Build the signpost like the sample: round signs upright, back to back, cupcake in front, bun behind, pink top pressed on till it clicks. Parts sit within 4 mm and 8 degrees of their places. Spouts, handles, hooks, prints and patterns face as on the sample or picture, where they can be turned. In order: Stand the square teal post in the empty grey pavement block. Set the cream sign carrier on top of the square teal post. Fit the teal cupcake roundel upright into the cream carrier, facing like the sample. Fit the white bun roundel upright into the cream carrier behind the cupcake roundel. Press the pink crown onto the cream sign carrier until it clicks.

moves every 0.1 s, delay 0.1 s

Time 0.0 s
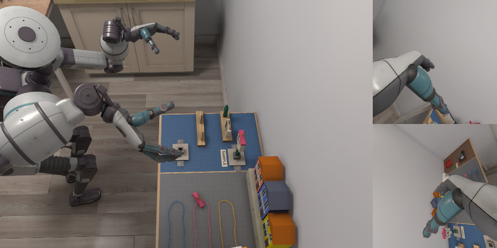C557 R491685366597514521514541410119t521486652i530630654m506630655e342683317 L478734515579516440440494420119t521513652i530370654m506370654e390825573

hold
R500498500 L500498500e501501495
R499494500e503500496 L499494499e503503484
R499489499e505498493 L499488499e504501475
R499484498e506494492 L499483499e504497473
R499479499e505488494 L500479499e503491474
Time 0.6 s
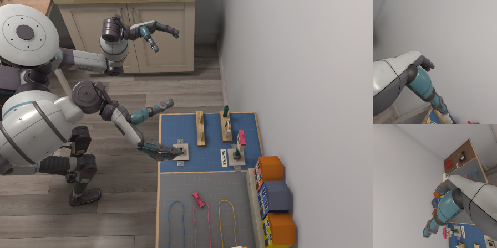C557 R490682366597514521514541410119t521486652i530630654m506630655e343683316 L477730515578516440440494420119t521513652i530370654m506370654e392825568

R499476501e505485495 L500475500e504486474
R500471501500500499500e505482496 L500471500500500499500e507482474
R500474500e504483496 L500474500e505482479
R500478500e503484497 L500478500e502483484
R500481500e503484497 L500480500e500484487
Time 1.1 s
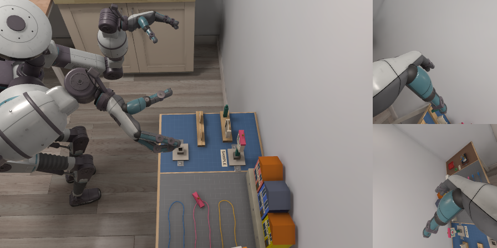C557 R490669365597514521514541410119t521486652i530630654m506630655e346675313 L477717514578516440440494420119t521513652i530370654m506370654e394818555

R500479500e503483497 L500479500e501482487
R500478500e503483497 L500478500e501482486
R500478500e502482497 L500479500e500481487
R500478500e502482497 L500478500e500481488
R499479500e502482497 L500478500e500481488
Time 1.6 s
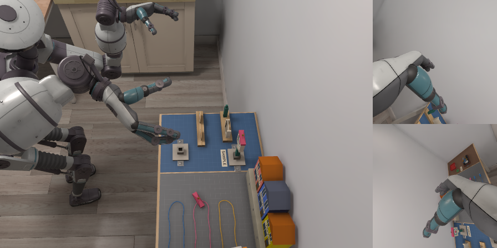C557 R490658365597513521514541410119t521486652i530630654m506630655e347666312 L477706515578516440440494420119t521513652i530370654m506370654e395809548

R499478500e502482497 L500478500e500480488
R500477500e502481498 L500477499e500479488
R500478500e502480498 L500478499e499480489
R500478500e502481497 L500478500e498480489
R500477500e502480497 L500477501e499479487
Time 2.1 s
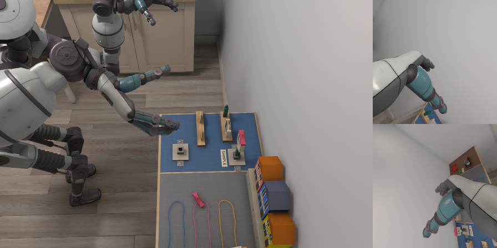C557 R490646365597514521514541410119t521486652i530630654m506630655e348656311 L477695514578516440440494420119t521513652i530370654m506370654e395798542

R499477500e502480497 L499476500e498478487
R499478500e502479497 L499478499e496479487
R500478500e502479497 L500477500e496479486
R500478500e502478497 L500478500e495479484
R501479500e503478497 L501479500e494479483
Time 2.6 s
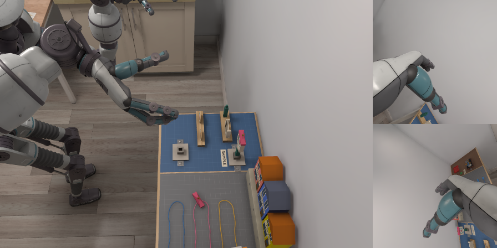C557 R489634365597513521514541410119t521486652i530630654m506630655e350645309 L477682514578516440440495420119t521513652i530370654m506370654e393787536

R501481500e504479496 L501483500e491481482
R502487501e505480495 L501488500e487485481
R503494501e505487496 L501494500e489491481
R503499501500500501500e505495498 L502500501e495497483
L502504500500500501500e500501489
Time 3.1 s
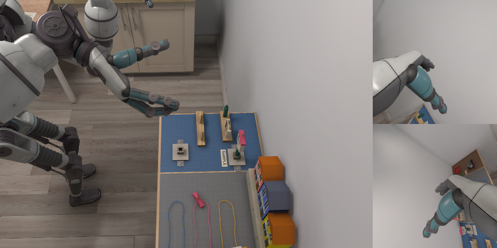C557 R490628366597514521514541410119t521486652i530630654m506630655e352635307 L477676514578516440440494420119t521514652i530370654m506370654e388778527

R501499500
hold
hold
hold
B503500494
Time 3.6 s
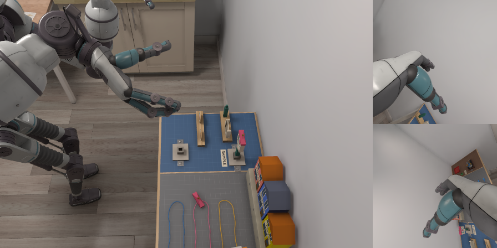C557 R491628366597514521514541410119t521486652i530630654m506630655e353635307 L478677515578516440440494420119t521514652i530370654m506370654e388779524

R500500500 L500499500 B511500482
B521499466
B530499451
B537498439
B542498430
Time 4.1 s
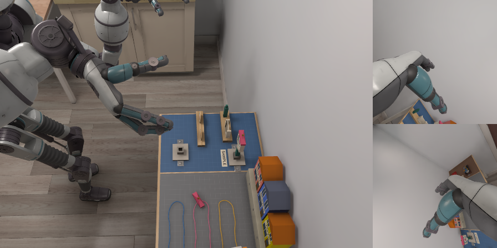C557 R488628350598514511504541409119t521486652i530630654m506630655e347635307 L491677499571516432432494427119t521514652i530370654m506370654e401779519

B544497426
B545497424
B544497427
B540497433
B534498443
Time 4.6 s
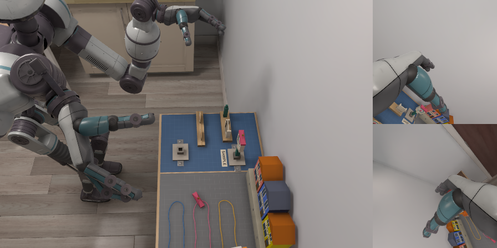C557 R477628312598514485481541411119t521486652i530630654m506630655e329635307 L519677455551516416415494447119t521514652i530370654m506370654e436778499

B527498455
B518499469
B508500485
hold
hold
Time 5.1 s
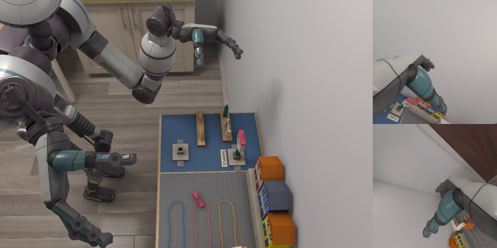C557 R469629295595515473470541414119t521486652i530630654m506630655e319635309 L528677432541517410410494458119t521514652i530370654m506370654e453778483

hold
hold
hold
hold
hold
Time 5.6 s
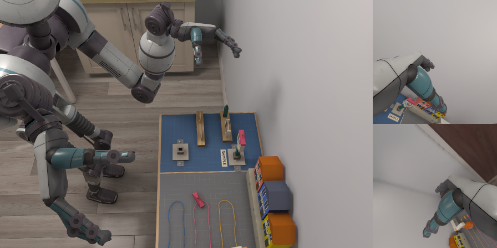C557 R468628296595514473470541414119t521486652i530630654m506630655e319635309 L527677433541517410410494458119t521514652i530370654m506370654e452779483

hold
hold
hold
hold
Li498500500m500515500
Li495500500m500548488
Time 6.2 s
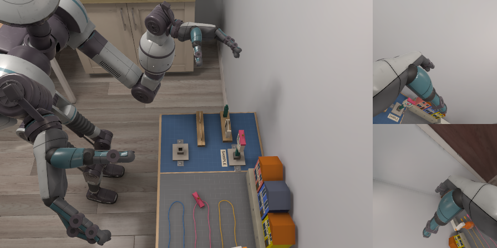C557 R468628296595514473470541414119t521486652i530630654m506630655e319635309 L527677433541516410410494458119t521514652i530370654m506370654e452778483

Li493500499m502569459
Li494500499m503557442
Lm503528452
hold
Lm500501493
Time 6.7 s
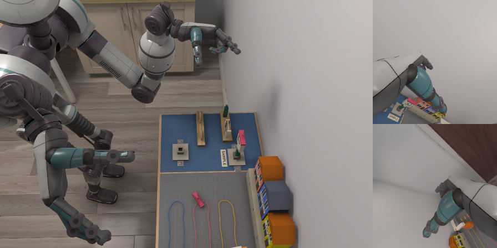C557 R468628296595514473470541414119t521486652i530630654m506630655e319635309 L527677433541516410410494458086t521514652i523371653m508443607e452778483

hold
hold
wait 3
L501506502501501500500t500497501i499511502e502503517
L503514505502501501500t500493501i499514502e504506536
L505523509503502501500t500490501i500515501e503508555
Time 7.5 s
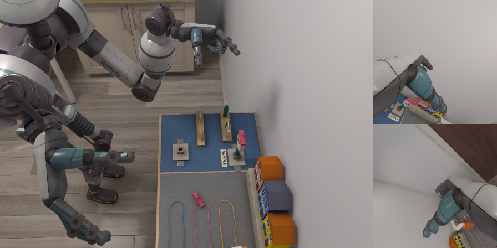C557 R468628295595514473470541414119t521486652i530630654m506630655e319635309 L527678433540517410409495458081t522513652i521377654m508446593e453779485

L507530512504503501500t500489500i500512500e501508567
L508539515505504501500t500490500i500511500e497507582
L510546517506504502500t500490500i500511500e490507580
L510550518507505502500t500489500i500511500e481509562
L510551517508506502500t500489500i500511500
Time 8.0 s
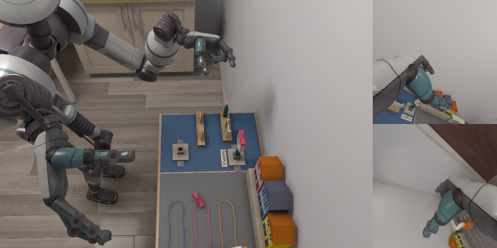C557 R468628296595514474470541414119t521486652i530630654m506630655e319635309 L531697440535526410407496462055t522496653i521397654m508446593e452783520

L510551516508506502500t500488500i501511500
L510550517507505502500t500489500i501511500
L510550518507504502500t500489500i501511500
L511551518507504502500t500490500i500504500e478506532
L511551517507505502500t500490500i500504500
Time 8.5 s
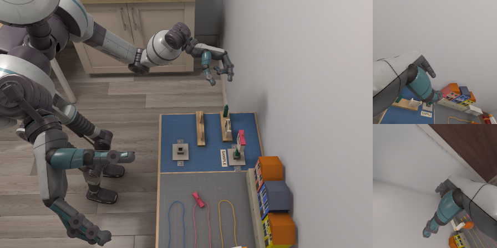C557 R468628296595514474470541414119t521486652i530630654m506630655e319635309 L536723448526539412405497470029t522479653i523413655m508446593e440789539

L510551517508505502500t500491500
L510550517508505502500t500495499i501509499m500500499
L510550516507504502500t500501500i500500501m500499500
L511550517507504502500t500499500i500499500m500499500
L511550517507504502500t500496499i500503499m500500499
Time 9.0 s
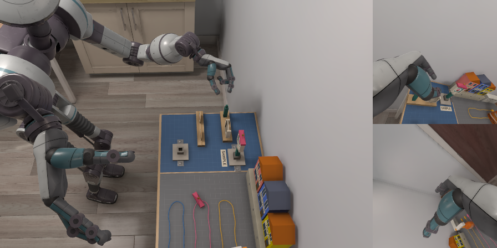C557 R468628296595514473470541414119t521486652i530630654m506630655e319635309 L541750457517551416402498478019t522471653i523417655m508445593e431790553

L511549517508505502500t501484497i502515496m500501496
L510549515507505502500t500499500i500499500m500501500
L510542514506504501500t500498500i500501500m500500501e495495514
L508535511505503501500t499507502i498490502m500500503e497496511
L506525508504502501500i499495501e499497507
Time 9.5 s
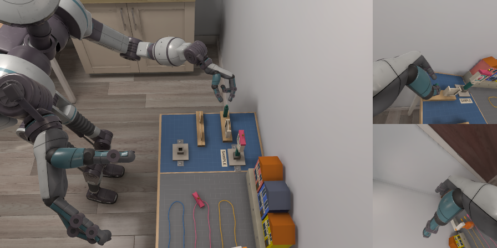C557 R468628296595514473470541414119t521486652i530630654m506630655e319635309 L546774465509561422401497486011t522465652i523421654m509446592e426788562

L503518505503501501500e499499504
L502509503
hold
hold
hold
L500502496
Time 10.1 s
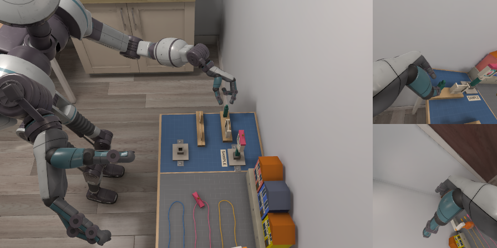C557 R468628296595514473470541414119t521486652i530630654m506630655e319635309 L548781467508564424401497487016t521468653i523416655m509446593e426787564

L500504491500500499500
L500508487
L501509486t500497500i500501500
L501509487t500498500i500499500
L500507490t501492499i501506499m500500498
